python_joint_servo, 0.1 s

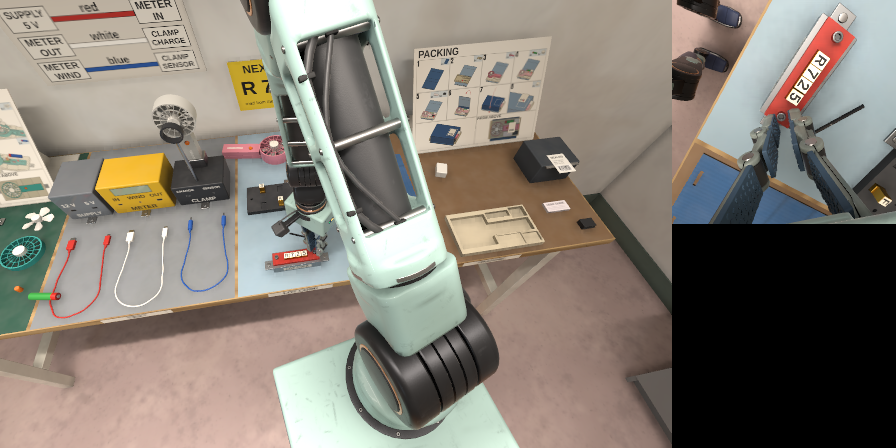R joints -10 38 -7 131 21 12 36, 383 16 53, 1 0 -100, 79 61 0, 14. Torso joints 430. Base. Camera -14 110 754, 52 -19 -83, -35 -94 0
arm.servo_j([-0.169, 0.659, -0.129, 2.283, 0.364, 0.207, 0.621])
arm.gripper.move(0.014)
torso.move(0.430)
base.move(0.000, 0.000, 0.000)

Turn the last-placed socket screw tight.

arm.servo_j([-0.210, 0.660, -0.181, 2.296, 0.545, 0.212, 0.845])
arm.gripper.move(0.000)
